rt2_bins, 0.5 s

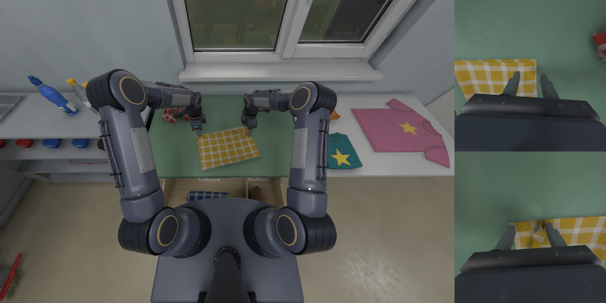R 589 -118 778, 0 0 -100, -97 -26 0, 62. L 544 152 820, -1 1 -100, 99 12 -1, 42. Base. Head 0 60. Camera 40 0 1482, 50 0 -87, 0 -100 0

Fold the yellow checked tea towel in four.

0 144 133 128 128 128 128 111 130 123 138 125 125 84 158 128 128 128 128 128
